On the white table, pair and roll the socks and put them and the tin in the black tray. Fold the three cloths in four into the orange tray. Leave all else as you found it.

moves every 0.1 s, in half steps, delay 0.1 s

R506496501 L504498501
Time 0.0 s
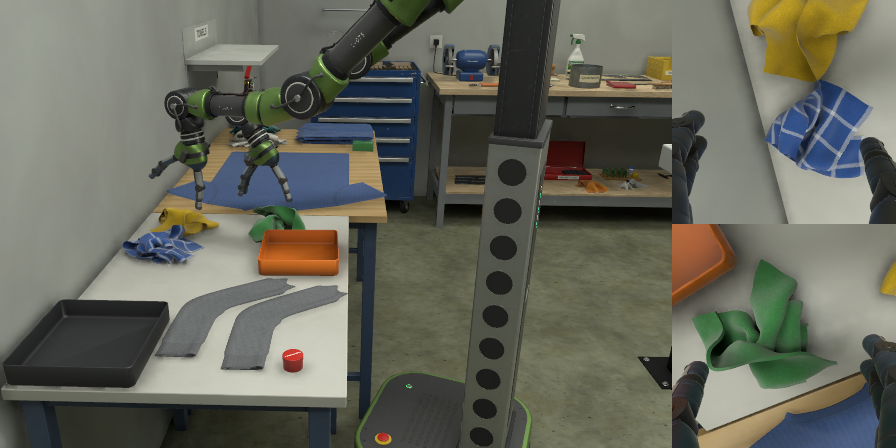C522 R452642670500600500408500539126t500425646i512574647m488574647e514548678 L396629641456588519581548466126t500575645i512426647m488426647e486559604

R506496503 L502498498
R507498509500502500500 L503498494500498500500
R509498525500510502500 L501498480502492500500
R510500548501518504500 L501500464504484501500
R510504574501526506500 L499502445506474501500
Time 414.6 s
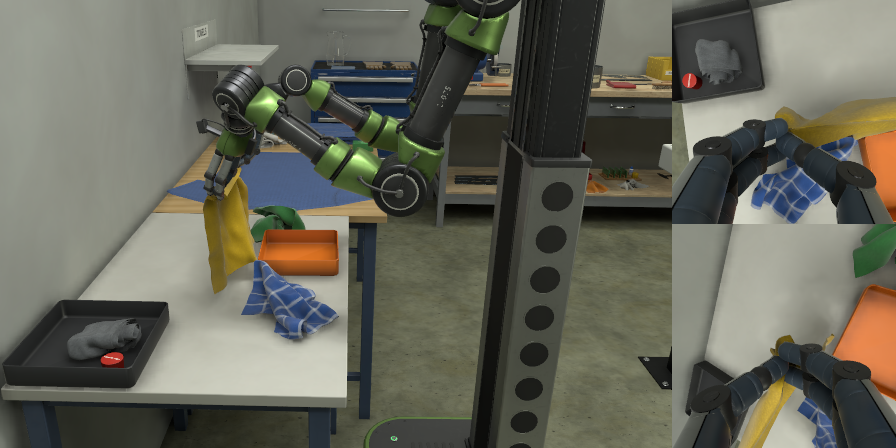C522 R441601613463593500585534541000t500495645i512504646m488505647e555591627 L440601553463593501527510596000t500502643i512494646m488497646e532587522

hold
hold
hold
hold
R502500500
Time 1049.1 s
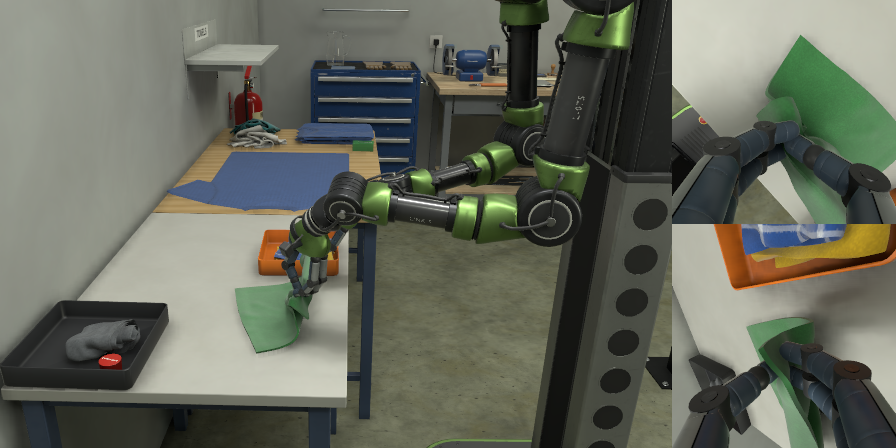C522 R488645578438579497579562493000t500493646i512505647m488505647e613588609 L485644524486599502424488564000t500509642i512504643m488497647e590589494

R546538497504498514500 L542536497500500496500
R546538499504498514500 L542534497
R544538497504498514500 L540532499500500496500
R544538499504500514500 L540532499
R542536497504500514500 L540532499500500496500
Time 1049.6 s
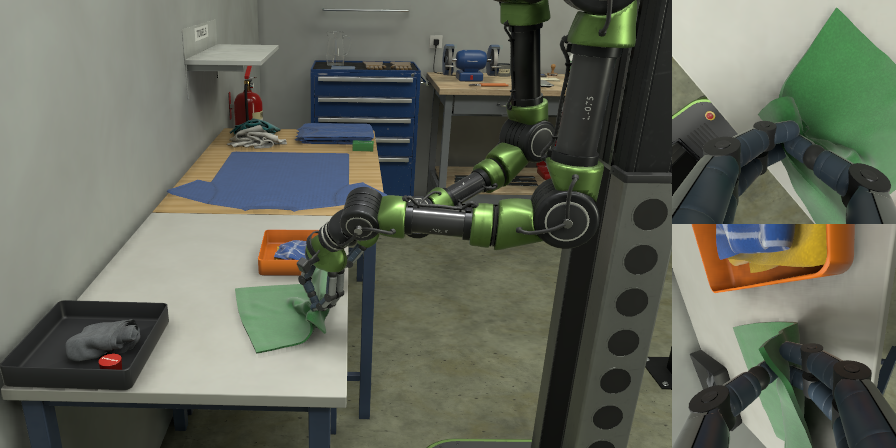C522 R498653577430572499572569496000t500493646i512505647m488505647e617586613 L494652524489599502424490564000t500509642i512504643m488497647e597589493

R542536499504500514500 L538532499
R536532499504500512500 L534528499498500496500
R530526500504498510500 L528522500
R520516500 L518512498
R514510500502500504500 L512508498
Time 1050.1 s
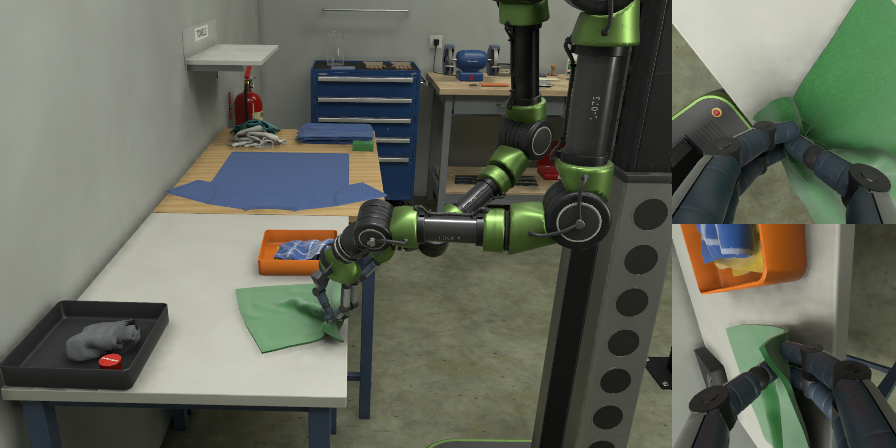C522 R505660577424565501565576499000t500493646i512505647m488505647e616586616 L501658524491600501423493564000t500509642i512504643m488497647e601589492

hold
hold
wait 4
R500498498
hold
hold
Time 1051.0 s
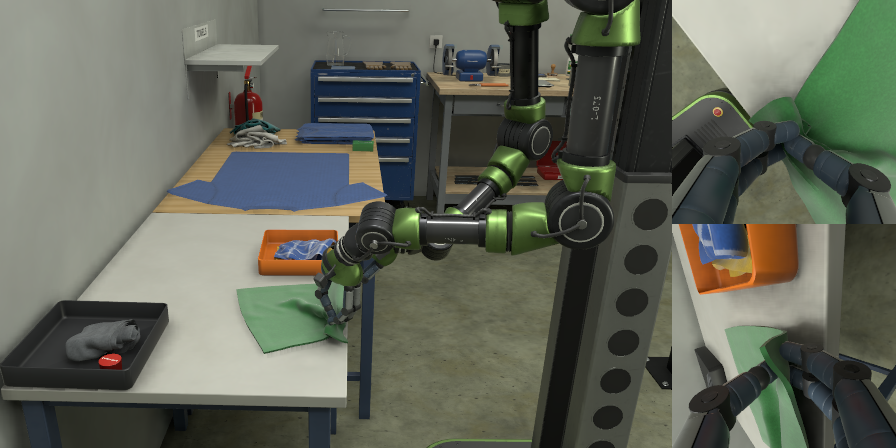C522 R506661577424565501565576499000t500493646i512505647m488505647e616586616 L502659524491600501423493564000t500509642i512504643m488497647e602589491

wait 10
L502500500
L504504500
L504508500
L506512500
L506514498
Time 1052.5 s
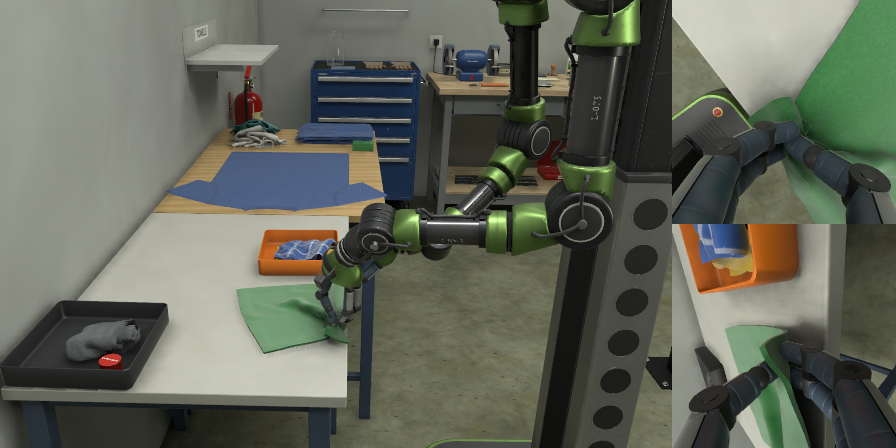C522 R506661577424565501565576499000t500493646i512505647m488505647e616586616 L502660524491600501423493564000t500509642i512504643m488497647e602589491

L506514498
L504512498
hold
L502504500
hold
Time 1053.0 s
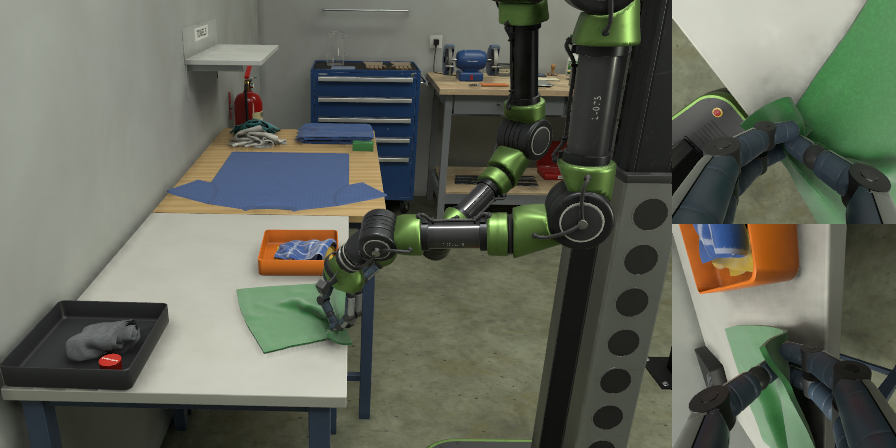C522 R506661577424565501565576499000t500493646i512505647m488505647e616586616 L503662524491600501423493564000t500509642i512504643m488497647e603589491

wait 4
Lt500495498i500498500m500507495
Lt500509502i500484503m500489499
Lt500519503i500477503m500477499
Lt500521504i500473503m500475500
Li500480502m500482501
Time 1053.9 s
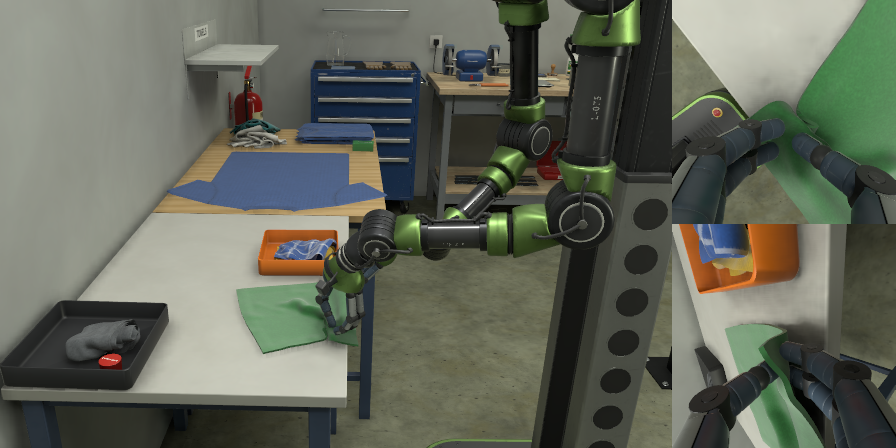C522 R506661577424565501565576499000t500493646i512505647m488505647e616586616 L503663524491600501423493564017t500520644i512488645m488484646e602589491

Lt500506501m500492500
Lm500498500
L502500500
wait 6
L502498500
L502496500
L502490498
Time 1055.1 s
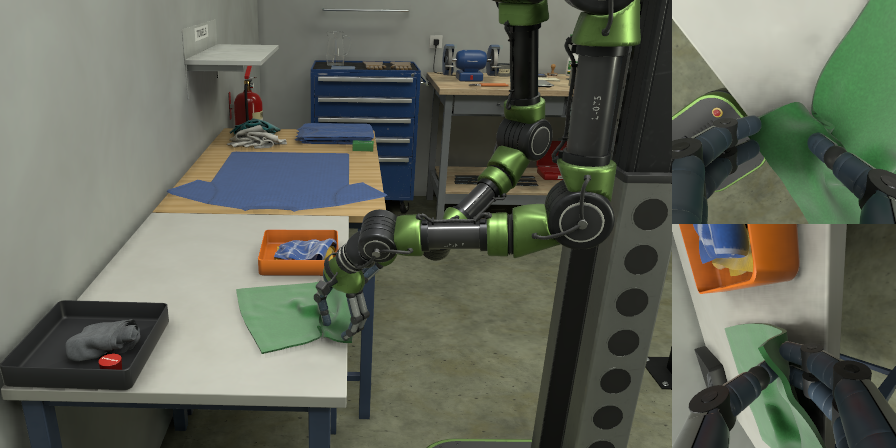C522 R506661577424565501565576499000t500493646i512505647m488505647e616586616 L503663524491600501423493564040t500529645i512472647m488472646e603589491

L502484498
L504478496
L504474496
L506470494500502502500
L508466490500506502500
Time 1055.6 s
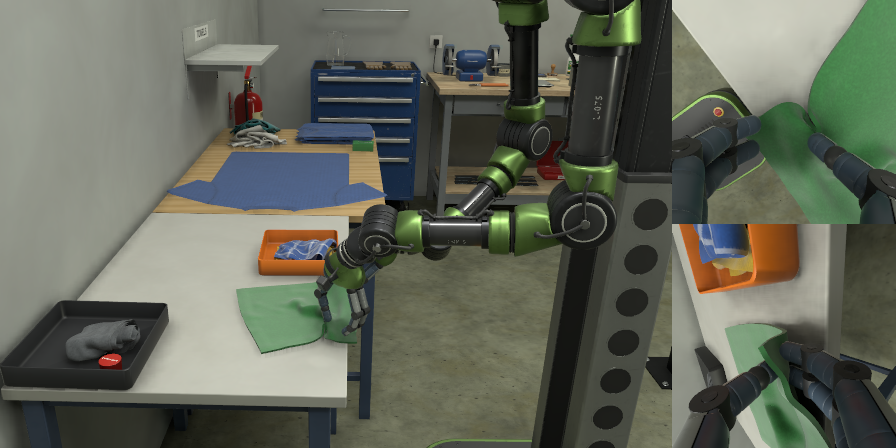C522 R506661577424565501565576499000t500493646i512505647m488505647e616586616 L503659523491600501423493564040t500529645i512472647m488472646e604589491

L512462484500510504500
L514458478500514504500
L518458476500516506500
L520456474498518506500
L520456472498518508500
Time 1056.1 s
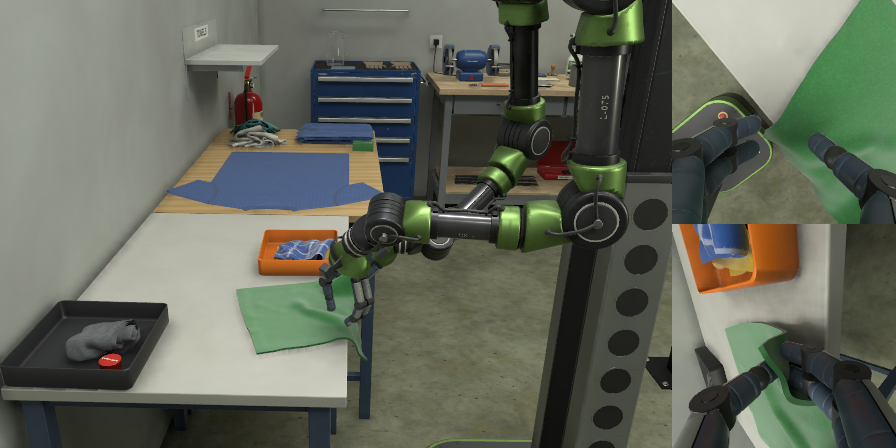C522 R506661577424565501565576499000t500493646i512505647m488505647e616586616 L505651520489599502429490569040t500529645i512472647m488472646e608588491

L518456472498518508500
L518460474500518506500
L514466478500516506500
L510476484
L506486492498506502500
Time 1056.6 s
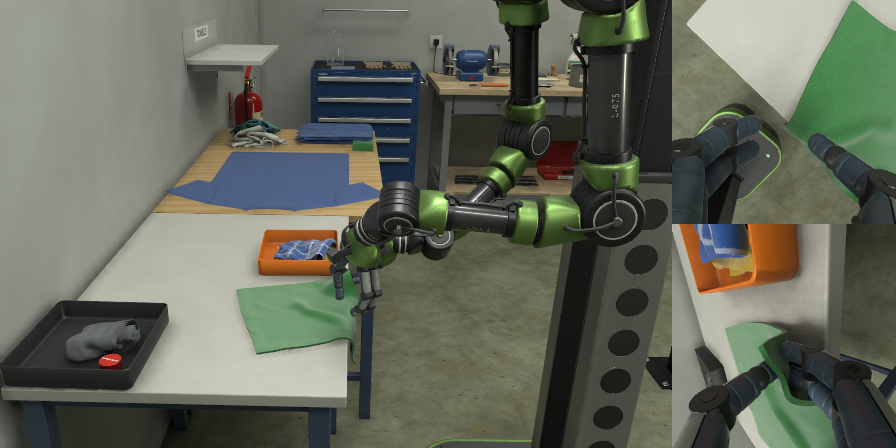C522 R506661577424565501565576499000t500493646i512505647m488505647e616586616 L508643514484599503439487578040t500529645i512472647m488472646e614587491

L504492496
hold
L502498500
hold
hold
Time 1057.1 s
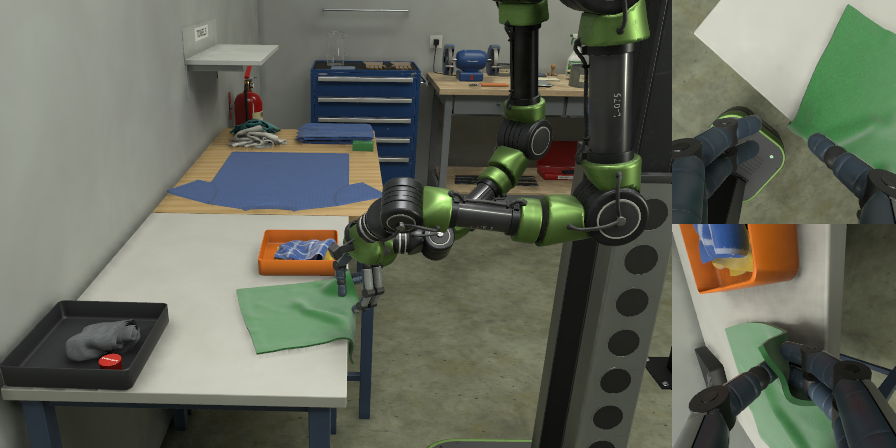C522 R506661577424565501565576499000t500493646i512505647m488505647e616586616 L509641513483598503441488580040t500529645i512472647m488472646e615587492

hold
hold
hold
hold
hold
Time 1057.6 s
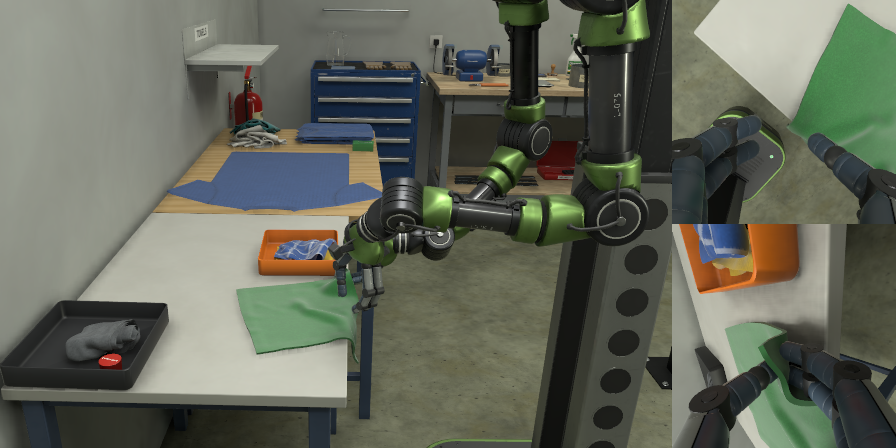C522 R506661577424565501565576499000t500493646i512505647m488505647e616586616 L509641513483599503441488580040t500529645i512472647m488472646e615587492

hold
hold
hold
hold
hold
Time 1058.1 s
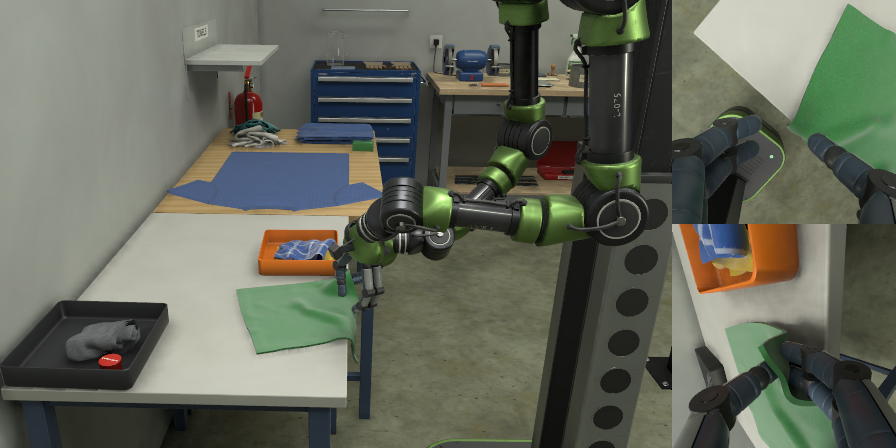C522 R506661577424565501565576499000t500493646i512505647m488505647e616586616 L509641513483599503441488580040t500529645i512472647m488472646e615587492

hold
hold
hold
hold
hold
